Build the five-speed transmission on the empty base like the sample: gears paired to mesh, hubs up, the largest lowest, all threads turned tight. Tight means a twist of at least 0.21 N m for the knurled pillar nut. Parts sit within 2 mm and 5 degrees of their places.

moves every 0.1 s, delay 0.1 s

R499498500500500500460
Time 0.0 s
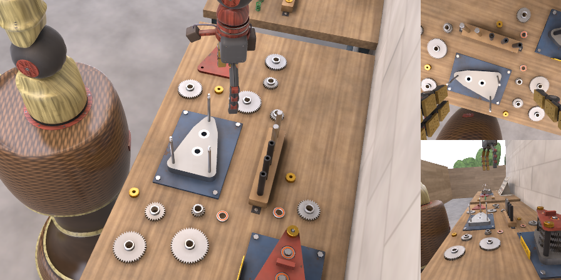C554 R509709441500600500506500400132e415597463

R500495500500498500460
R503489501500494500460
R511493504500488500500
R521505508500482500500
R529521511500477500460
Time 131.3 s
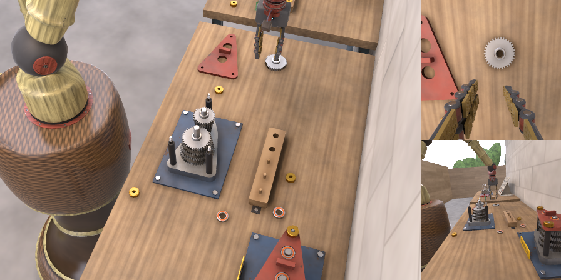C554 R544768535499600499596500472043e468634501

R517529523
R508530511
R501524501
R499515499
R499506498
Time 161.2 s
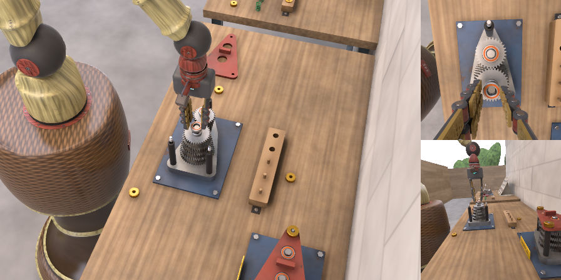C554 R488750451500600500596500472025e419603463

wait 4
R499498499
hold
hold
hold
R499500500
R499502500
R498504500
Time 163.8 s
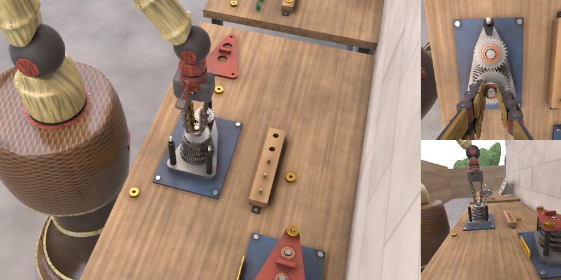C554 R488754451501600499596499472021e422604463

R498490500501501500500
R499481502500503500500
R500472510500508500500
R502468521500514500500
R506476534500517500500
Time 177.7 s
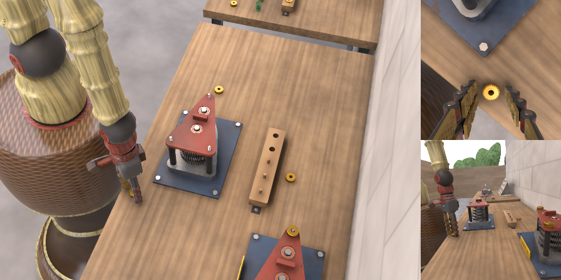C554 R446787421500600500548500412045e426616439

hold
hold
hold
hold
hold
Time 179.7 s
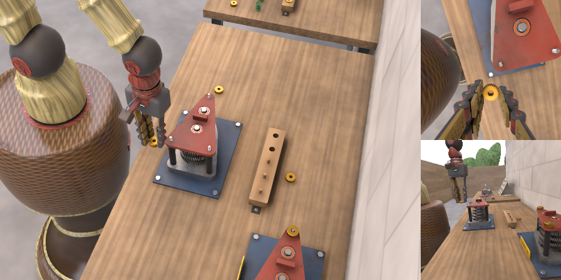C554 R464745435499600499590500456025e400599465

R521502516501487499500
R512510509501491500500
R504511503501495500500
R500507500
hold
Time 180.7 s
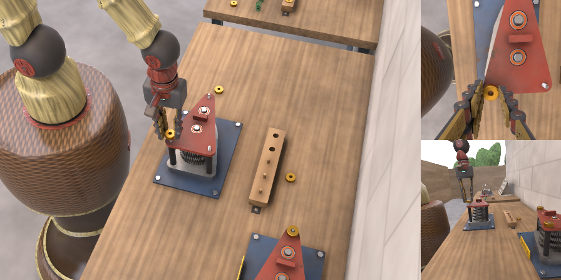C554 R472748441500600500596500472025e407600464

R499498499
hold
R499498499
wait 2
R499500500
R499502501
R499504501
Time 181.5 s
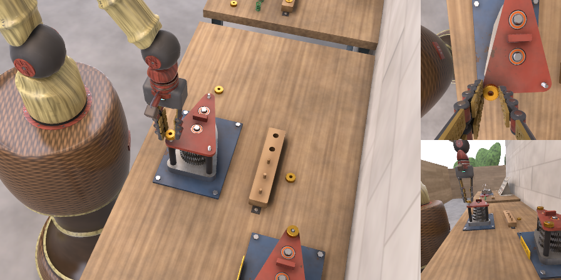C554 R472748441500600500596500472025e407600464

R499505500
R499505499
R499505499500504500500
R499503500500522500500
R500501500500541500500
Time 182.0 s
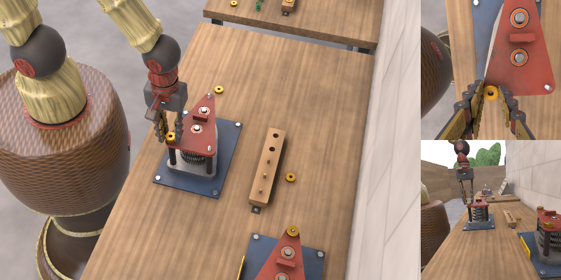C554 R472751441500600500595500470026e410601463

R499500499501552500500
R499500499501555500500
R499500500500555500500
R499500500500555500500
R499500500501555500500
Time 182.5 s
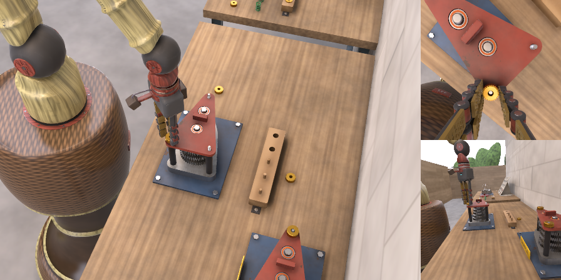C554 R472751441500600500539500408025e410601463

R499500500501551500500
R499499500501533500500
hold
hold
hold
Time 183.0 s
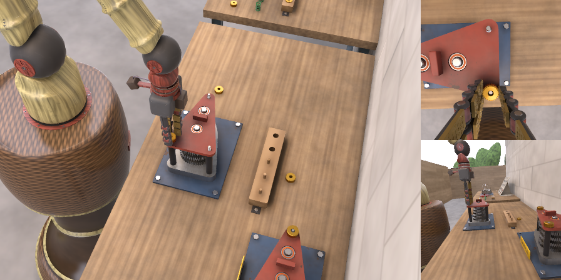C554 R472751441500600500473500404025e410601463

R499500500500500500510
R500501500500501500505
hold
hold
hold
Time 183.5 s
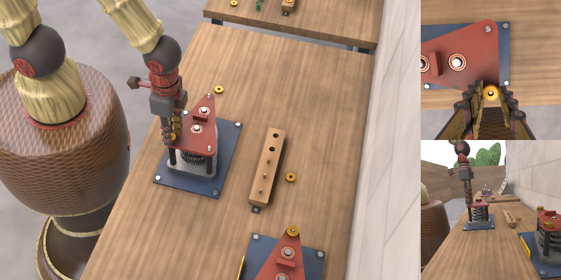C554 R472752441500600500472499404027e410601463

hold
R497498497
R498498495
R509499492
R519499492
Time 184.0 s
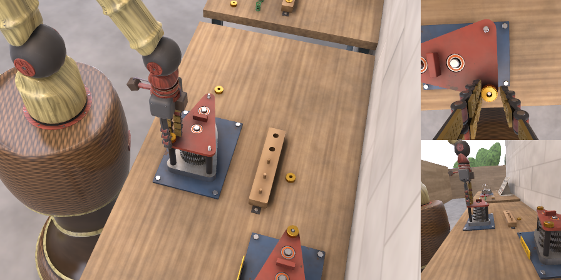C554 R472752440500600500472500404031e411601462

R514499496
R498499504
R479499512500499499500
R469498515
R472498506
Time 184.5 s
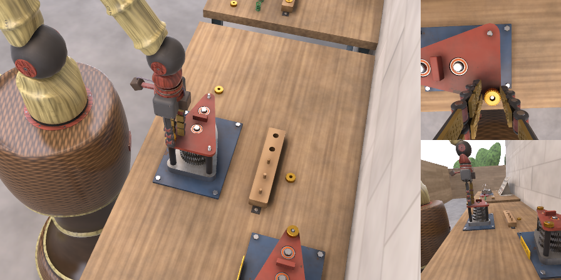C554 R473752441500600500472500404032e411601462

R484499498
R505499492
R520500490
R529500488
R527499489
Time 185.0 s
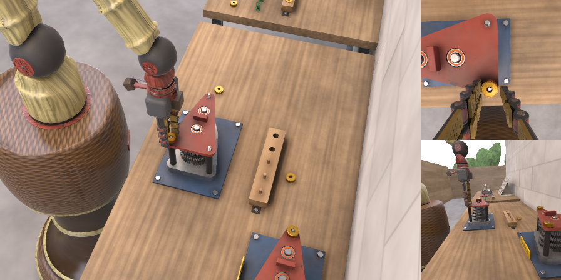C554 R472752440500600500473500404031e409601463

R513499496
R496498505
R478498513
R470498514
R473499506
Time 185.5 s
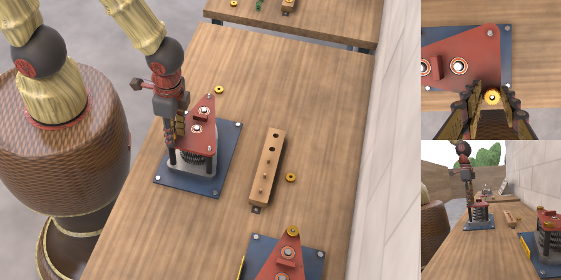C554 R472752441500600500473500404032e411601462

R484499498
R505499491
R520500490
R529500488
R527500489
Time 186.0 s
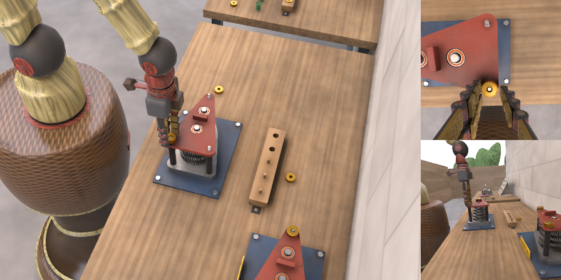C554 R472752440500600500473500404031e410601462

R513499497
R496498505
R478498512
R469499514
R473499506
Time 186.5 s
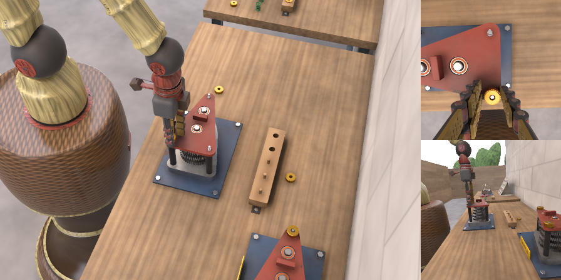C554 R472752441500600500472500404032e411601462

R485499498
R505499491
R520500490
R529500488
R527499489
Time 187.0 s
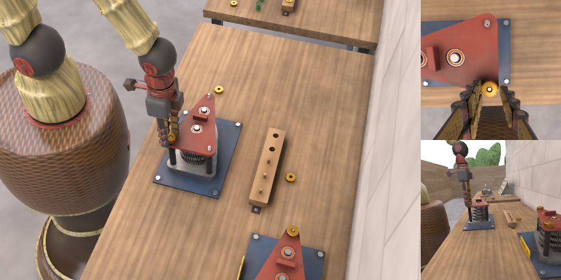C554 R472753440500600500473500404031e410601462

R513499497
R496498505
R478498512
R470498514
R473499506
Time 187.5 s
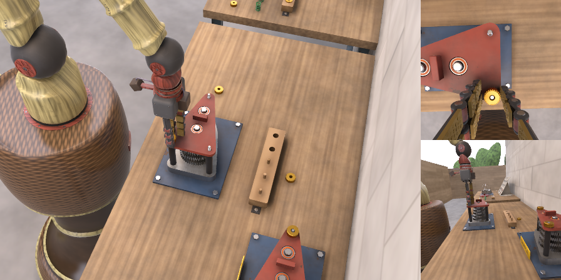C554 R472753441500600500472500404031e412601462

R484499498
R505499491
R518499491
R517499491
hold
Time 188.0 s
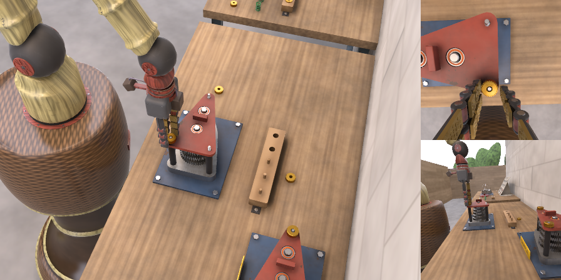C554 R471753441500600500473500404031e410601462

hold
hold
R511498494
R520498492
R516498496
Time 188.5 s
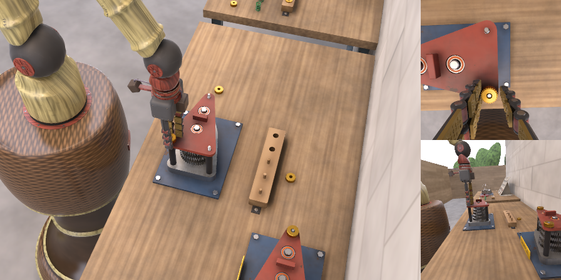C554 R474753440500600501472501404032e412602462

R498499504
R479499512
R469498514
R473498506
R484499498
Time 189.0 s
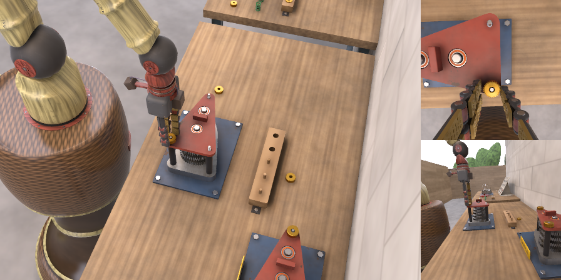C554 R469753442501600500472500404031e409601463

R505499491
R520499490
R529499488
R527499489
R513499497
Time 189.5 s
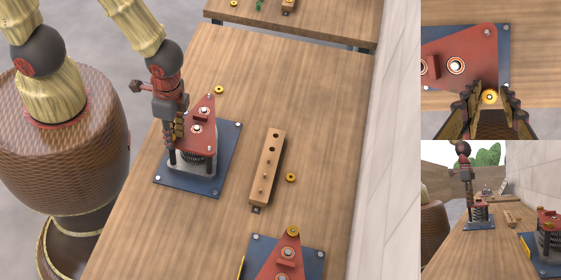C554 R475753440500600501473501404032e412602461

R496498505
R478498512
R470498514
R473499506
R484499498
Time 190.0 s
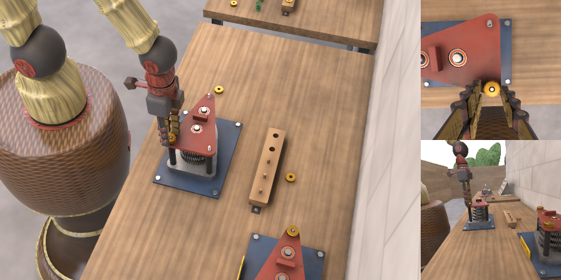C554 R469753443501600500472500404031e409601463

R505499491
R520499490
R529499488
R528499489
R514499497
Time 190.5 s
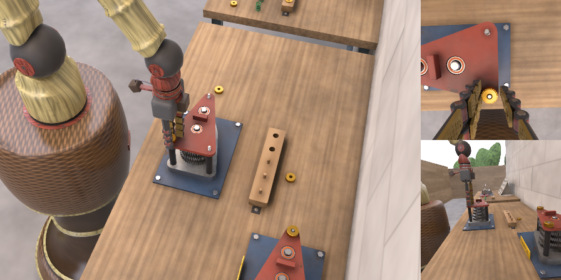C554 R475753440500600501473501404032e412602461

R496498505
R477498512
R469498514
R473499506
R485499497
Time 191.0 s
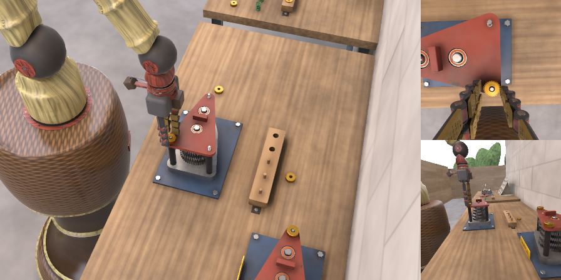C554 R469753443501600500472500404031e409601463

R505499491
R519500490
R525499489
R522499491
R512498496
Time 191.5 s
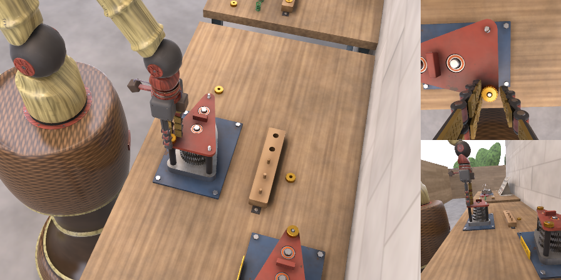C554 R473753440499600501473501404032e412602462

R502498501
R491498504
R487499505
R491499503
hold
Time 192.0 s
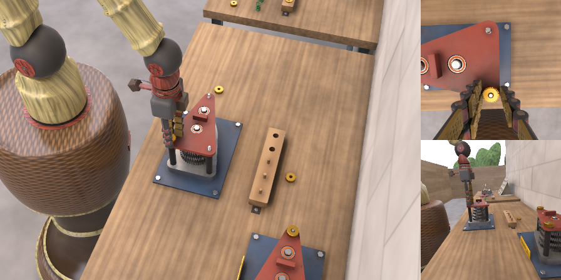C554 R472753441500600500472500404031e411601462

hold
hold
R499498499500502500485
R498498500500505500500
R498498500500511500500
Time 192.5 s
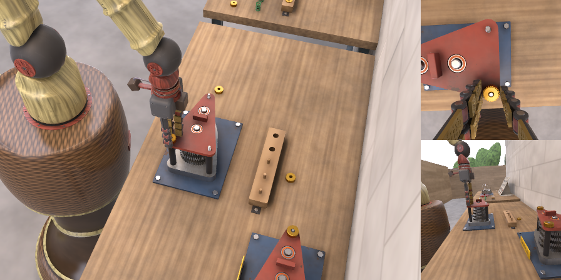C554 R473753441500600500471500404031e411601462

R499499500500519500500
R499499500500534500500
R499499500501549500500
R500499500500557500500
R500499500500558500500
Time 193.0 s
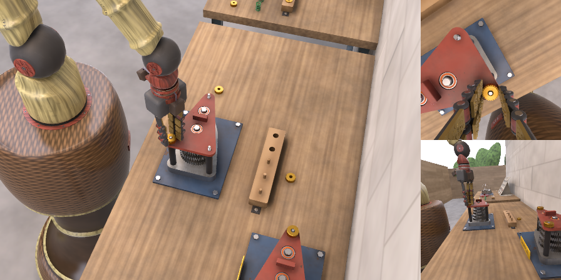C554 R472753441500600500423500436027e411601462

R500499500500558499500
R500499500501559499500
R500498500501560499500
R500498500500556500500
R500498500500536500500
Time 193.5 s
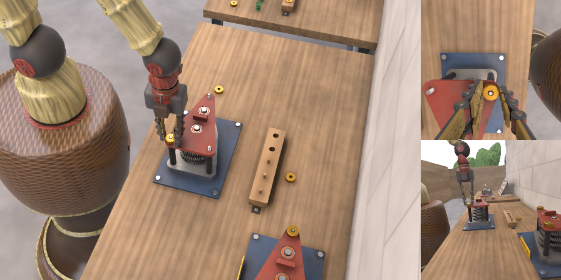C554 R472753441500600500406500533026e411601462

R500499500500515499500
hold
hold
R500498499500501500520
hold
R500497499
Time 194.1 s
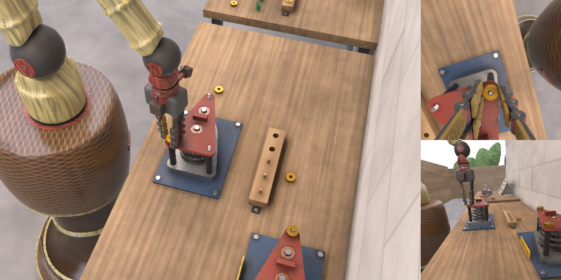C554 R472753441500600500415499552025e411601462

hold
hold
R499497500
R498490500
R500482500500498499500
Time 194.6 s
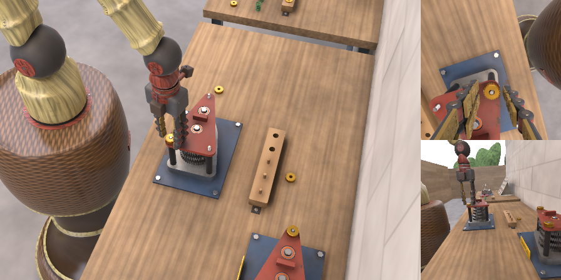C554 R473752441500600500415500553045e411601462

R507475499500492499500
R517474498500485500500
R533483496500478501500
R545495495500473501500
R552504494500472500500
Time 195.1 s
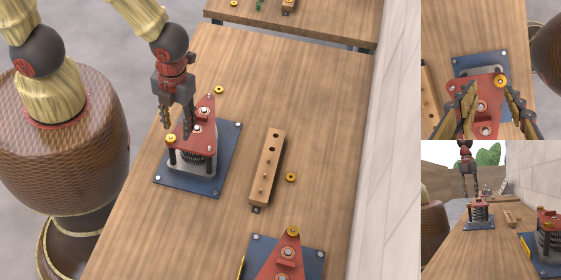C554 R480742440500600500407500536046e409600463

R553506494500472499500
R551507494500471499500
R550508495500471499500
R551509494500471499500
R551511494500472499500
